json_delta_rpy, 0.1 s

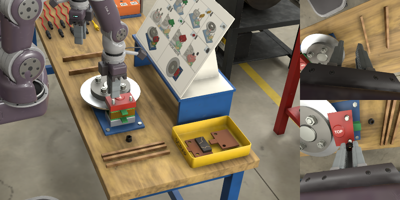R 352 -109 144, 0 0 -100, 2 -100 0, 16. L 333 176 190, 0 0 -100, 54 84 0, 31. Base. Camera -112 -1325 1070, 35 72 -59, 91 -40 6

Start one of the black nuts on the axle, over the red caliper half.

{"right": {"position": {"x": -0.2, "y": 0.1, "z": -1.9}, "grip": 0.00}}
